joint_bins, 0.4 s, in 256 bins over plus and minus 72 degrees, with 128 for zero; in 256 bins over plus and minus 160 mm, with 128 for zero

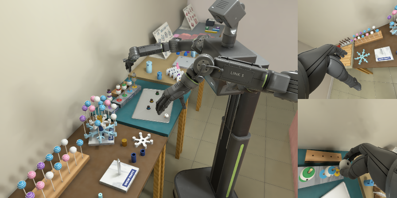R joints 40 65 -45 74 36 -76 83, 509 -588 210, 0 0 -100, 27 -96 0, 24, tips 13 22 104, 20 58 105, 5 58 105, -9 35 47, -18 35 43. L joints 18 113 2 118 103 -64 29, 428 377 531, 0 0 -100, -100 0 0, 81, tips 13 10 103, 18 -89 104, 3 -90 105, -11 -90 102, -24 -88 86. Torso joints 892. Base. Camera 629 1084 1058, -14 -82 -56, -99 16 0

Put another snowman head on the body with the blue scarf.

128 128 128 129 128 127 129 28 128 128 128 128 128 128 128 128 128 128 128 128 128 128 128 128 128 128 128 128 128 128 255 128 128 128 128 128 128 128 128 128 128 128 128 128 128 128 128 128 128 128
